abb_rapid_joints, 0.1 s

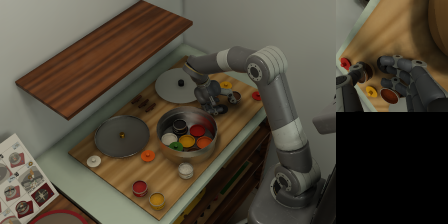R joints 26 27 4 102 -44 73 -71, 484 -280 32, -26 -24 -94, 70 62 -35, 56, tips 0 -83 173, 30 -16 152, 0 -4 167, -30 -16 152. Torso joints 615. Base. Camera 4 872 1321, 37 -58 -73, -86 -50 -4
MoveAbsJ [26.5,27.0,3.8,102.2,-43.6,72.8,-71.5], vmax, fine, tool0;
g_MoveTo 55.6;
Set_thumb [0.0,-82.8,173.2];
Set_index [30.3,-16.5,151.6];
Set_middle [0.0,-3.9,167.1];
Set_ring [-30.3,-16.4,151.7];
Set_torso [615.1];
Set_base [0.0,0.0,0.0];

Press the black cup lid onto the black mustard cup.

MoveAbsJ [28.1,26.8,4.4,102.8,-41.3,70.8,-72.8], vmax, fine, tool0;
g_MoveTo 40.8;
Set_thumb [0.0,-76.0,175.0];
Set_index [30.3,-16.1,151.8];
Set_middle [0.0,-4.0,167.1];
Set_ring [-30.3,-16.5,151.7];
Set_base [-0.1,0.0,0.0];
